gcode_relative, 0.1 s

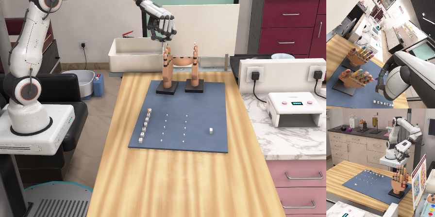R 588 344 260, 3 -26 -97, 96 -27 10, 0, tips 25 55 154, 27 74 157, 10 64 89, -14 61 79, -31 59 72. Base. Camera 724 -1218 823, -8 86 -50, 100 8 -2

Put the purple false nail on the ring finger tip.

G91 G1 X2.4 Y1.9 Z0.0 A0.0 B0.0 C0.4 S0.0
